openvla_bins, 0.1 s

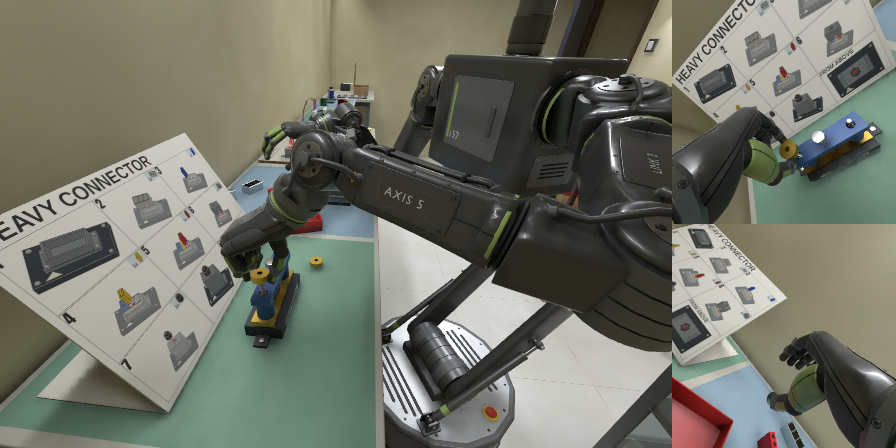R -153 -172 806, -59 75 30, -72 -33 -61, 51, tips 15 14 124, 21 80 126, 4 80 125, -12 81 122, -27 83 110. L -118 80 465, -3 86 51, 99 8 -8, 13, tips 15 -29 124, 15 -67 125, 7 -45 62, -10 -42 56, -22 -42 51. Base. Camera 427, 2 -86 -51

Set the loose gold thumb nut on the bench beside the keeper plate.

128 128 128 128 128 128 138 128 128 128 128 128 128 128 128 128 128 128 128 128 128 128 134 134 122 128 118 122 0 128 127 128 128 129 127 128 128 128 128 128 128 128 128 128 128 128 128
